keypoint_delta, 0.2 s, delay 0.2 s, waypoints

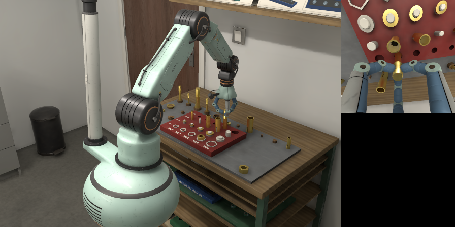R 235 751 1516, 0 100 0, -2 0 100, 14, tips 0 -16 132, 13 7 132, -13 7 132. Base. Camera 1681, -1 44 90, 100 3 0

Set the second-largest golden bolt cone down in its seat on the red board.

R499501500500500513500499487t500500499i499500500m501500500 B500500500
